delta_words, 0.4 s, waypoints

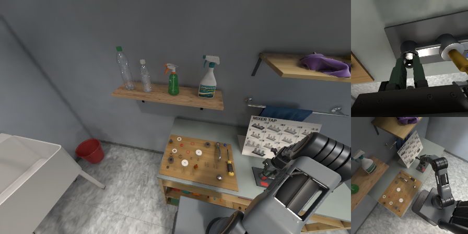R 560 724 297, 0 100 -1, 98 0 -21, 16. Base. Camera 808, 0 68 74, 100 0 0

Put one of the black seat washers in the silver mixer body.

R down 15 near 1 tipaway 0 close 5 B500500500
